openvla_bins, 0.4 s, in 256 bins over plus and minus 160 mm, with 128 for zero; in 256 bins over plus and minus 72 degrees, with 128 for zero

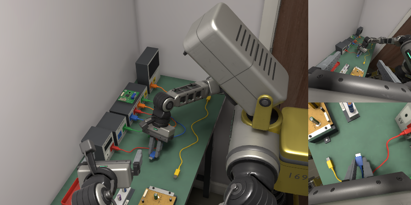R 1 189 1345, -17 92 36, -83 -33 45, 19. L -96 133 877, 11 -28 95, 99 -6 -13, 110. Base. Camera 1071, -6 -75 -66

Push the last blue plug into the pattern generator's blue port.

111 104 123 130 150 147 0 128 128 128 128 128 128 255 128 128 128
